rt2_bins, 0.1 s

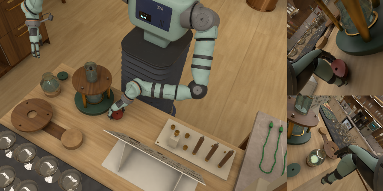R 433 -429 232, 0 0 -100, 84 54 0, 75, tips 13 -4 104, 18 83 106, 3 83 105. L 416 22 17, 0 0 -100, -89 46 0, 56, tips 13 -2 105, 18 -71 106, 3 -71 105. Base. Camera 1005 438 1115, -56 -26 -79, -51 85 8

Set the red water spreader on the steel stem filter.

0 128 128 128 128 128 128 18 128 128 128 128 128 128 128 128 128 128 128 128 128 128 128 81 128 128 128 128 127 128 128 128 128 128 128 128
